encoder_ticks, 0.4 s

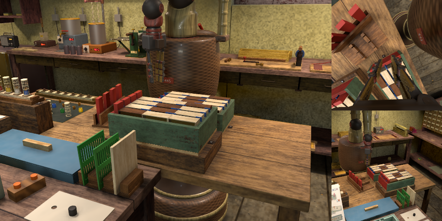R joints -1 -3 51 120 3 13 -65, 345 11 902, 0 1 -100, -89 46 1, 28. Torso joints 297. Base. Camera 1450 569 1211, -85 -40 -35, -42 91 -2
2036,2009,2624,3410,2086,2199,1308,28,297,0,0,2048

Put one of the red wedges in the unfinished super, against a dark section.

2143,2038,2607,3373,2063,2224,1425,28,297,0,0,2048
